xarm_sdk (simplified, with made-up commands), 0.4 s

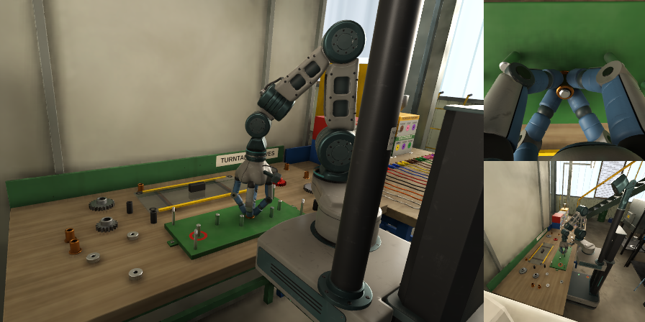R 346 57 40, 1 2 -100, 71 71 2, 14, tips 0 -15 157, 17 0 157, 0 17 157, -16 0 157. Base. Camera -292 566 443, 77 -56 -30, -57 -82 6
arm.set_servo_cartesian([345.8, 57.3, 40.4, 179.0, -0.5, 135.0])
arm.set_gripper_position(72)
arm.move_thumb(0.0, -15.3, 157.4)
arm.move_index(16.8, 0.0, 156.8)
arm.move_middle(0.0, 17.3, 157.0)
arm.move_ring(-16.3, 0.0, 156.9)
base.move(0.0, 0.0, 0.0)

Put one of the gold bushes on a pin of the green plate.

arm.set_servo_cartesian([345.8, 57.2, 45.2, 179.1, -0.5, 135.4])
arm.set_gripper_position(108)
arm.move_thumb(0.0, -19.8, 157.6)
arm.move_index(21.5, 0.0, 157.1)
arm.move_middle(0.0, 22.0, 157.3)
arm.move_ring(-21.0, 0.0, 157.0)
base.move(0.3, 0.0, 0.0)
